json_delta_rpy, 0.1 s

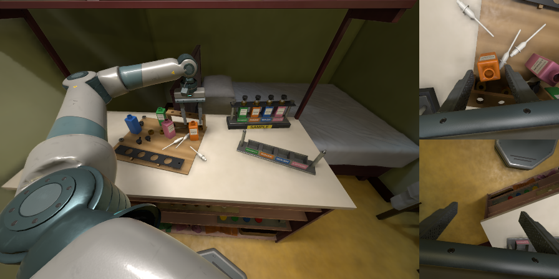R 438 -283 258, 0 0 -100, 0 100 0, 128. L 547 436 126, 0 0 -100, -62 79 0, 64. Base. Head 34 44. Camera 122 46 553, 59 40 -70, 56 -83 0

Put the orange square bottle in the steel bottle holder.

{"left": {"position": {"x": 0.0, "y": 0.2, "z": -6.7}}}
